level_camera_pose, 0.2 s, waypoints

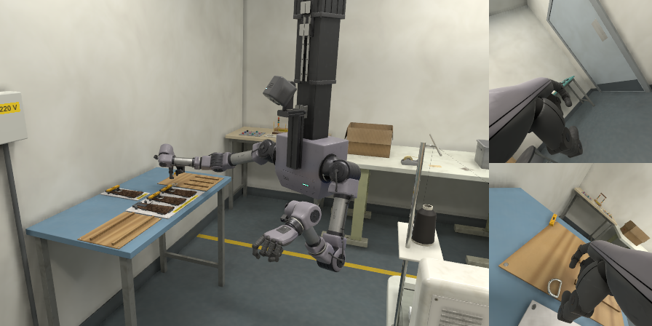R -412 728 2168, 1 100 2, 39 -2 92, 27, tips 15 17 109, 24 76 110, 5 43 74, -11 40 66, -27 37 60. L 71 642 1072, -37 88 -30, 68 47 56, 23, tips 15 -20 108, 23 -72 109, 5 -44 74, -11 -40 66, -27 -37 60. Base. Camera 773, 0 28 96, 100 -1 0
R397682792501600502539498592027t500500500i500500500m500500500r500500500l500500500 L518660518463588470568547556023t500500500i500500500m500500500r500500500l500500500 B500500500

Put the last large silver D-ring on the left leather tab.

R397683792501600502538498593028 L518661518463588470568547556023r500500499 B499500500
